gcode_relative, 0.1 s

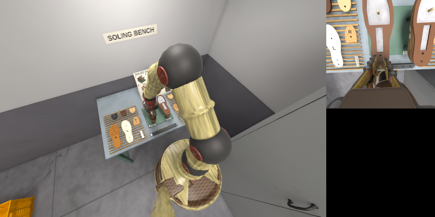R 461 64 154, 0 0 -100, -1 -100 0, 18. Base. Camera 40 164 955, 48 -22 -85, -41 -91 0

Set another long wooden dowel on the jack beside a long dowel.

G91 G1 X-0.5 Y0.1 Z2.3
